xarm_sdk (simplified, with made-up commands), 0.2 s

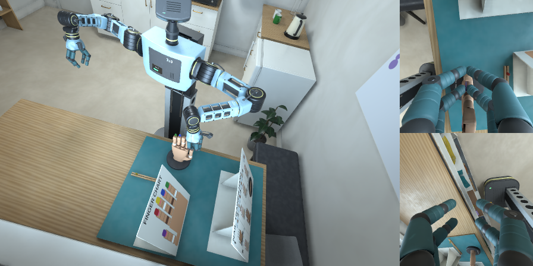R 283 -441 291, 17 13 -98, -98 15 -15, 31, tips 19 -24 131, 19 24 131, -19 23 131, -19 -24 131. L 355 348 192, -4 22 -97, 99 15 -1, 0, tips 18 6 131, 19 -7 130, -19 -8 131, -19 7 131. Base. Camera 911 508 1051, -59 -17 -79, -45 88 15
right.set_servo_cartesian([283.1, -441.4, 290.6, -171.1, 8.6, -97.4])
right.set_gripper_position(237)
right.move_thumb(18.6, -23.8, 130.7)
right.move_index(18.6, 23.6, 130.9)
right.move_middle(-18.6, 23.5, 130.8)
right.move_ring(-18.6, -23.5, 131.0)
left.set_servo_cartesian([355.3, 347.8, 191.6, -179.4, -13.1, 98.5])
left.set_gripper_position(0)
left.move_thumb(18.4, 6.5, 130.7)
left.move_index(18.6, -6.7, 130.5)
left.move_middle(-18.6, -7.9, 130.9)
left.move_ring(-18.6, 7.0, 131.1)
base.move(0.0, 0.0, 0.0)

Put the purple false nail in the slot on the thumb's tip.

right.set_servo_cartesian([283.2, -441.4, 290.6, -171.1, 8.6, -97.4])
right.set_gripper_position(241)
right.move_thumb(18.6, -24.5, 130.7)
right.move_index(18.6, 23.8, 130.9)
right.move_middle(-18.6, 23.8, 130.9)
right.move_ring(-18.6, -23.6, 130.9)
left.set_servo_cartesian([355.5, 347.1, 189.7, -179.2, -13.6, 97.9])
left.move_thumb(18.4, 3.7, 129.9)
left.move_index(18.6, -2.8, 129.0)
left.move_middle(-18.6, -2.8, 129.0)
left.move_ring(-18.6, 2.0, 129.1)
